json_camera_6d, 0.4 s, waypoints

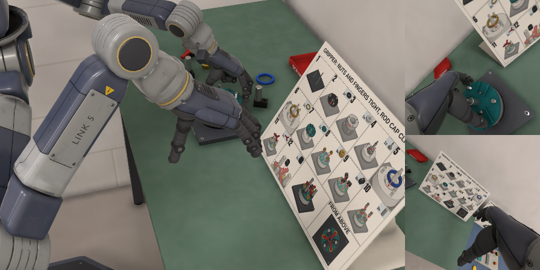R 15 20 819, 2 77 64, 96 -19 20, 96, tips 15 -12 123, 21 106 124, 4 106 125, -13 107 122, -28 104 102. L 57 -96 1361, -7 78 62, -98 5 -18, 95, tips 17 9 124, 24 -102 125, 6 -101 125, -10 -40 65, -22 -39 59. Base. Camera 865, -2 -77 -64
{"right": {"position": [0.015, 0.020, 0.819], "rotation": [-0.278, -0.609, 0.743, 0.960, -0.192, 0.203], "gripper": 0.096, "thumb": [0.015, -0.012, 0.123], "index": [0.021, 0.106, 0.124], "middle": [0.004, 0.106, 0.125], "ring": [-0.013, 0.107, 0.122], "little": [-0.028, 0.104, 0.102]}, "left": {"position": [0.057, -0.096, 1.361], "rotation": [0.174, 0.622, -0.764, -0.982, 0.051, -0.182], "gripper": 0.095, "thumb": [0.017, 0.009, 0.124], "index": [0.024, -0.102, 0.125], "middle": [0.006, -0.101, 0.125], "ring": [-0.010, -0.040, 0.065], "little": [-0.022, -0.039, 0.059]}, "base": [0.000, 0.000, 0.000]}

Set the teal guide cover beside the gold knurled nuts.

{"right": {"position": [0.015, 0.020, 0.820], "rotation": [-0.278, -0.608, 0.743, 0.960, -0.191, 0.203], "gripper": 0.096, "thumb": [0.015, -0.012, 0.123], "index": [0.021, 0.106, 0.124], "middle": [0.004, 0.106, 0.125], "ring": [-0.013, 0.107, 0.122], "little": [-0.028, 0.104, 0.102]}, "left": {"position": [0.057, -0.096, 1.363], "rotation": [0.169, 0.623, -0.764, -0.983, 0.051, -0.177], "gripper": 0.073, "thumb": [0.014, 0.001, 0.125], "index": [0.024, -0.095, 0.126], "middle": [0.006, -0.095, 0.125], "ring": [-0.010, -0.041, 0.066], "little": [-0.021, -0.040, 0.058]}, "base": [0.000, 0.000, 0.000]}
